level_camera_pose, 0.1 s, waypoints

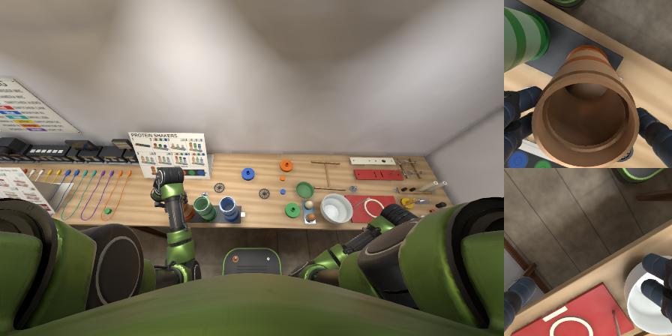R 519 755 93, 0 100 0, -88 0 48, 88, tips 0 -53 145, 12 52 147, -12 52 147. L -368 774 260, 0 100 0, -93 -1 -36, 70, tips 0 43 145, 12 -44 147, -12 -44 147. Base. Camera 968, 0 86 51, 100 0 0
R630689273500600500412500548088t500500500i500500500m500500500 L408693315500600500407499464070t500500500i500500500m500500500 B500500500

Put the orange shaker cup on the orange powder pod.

R630689273500600500412500548089i500501500 L408697315499600500407499464056t500483498i500515499m500514499
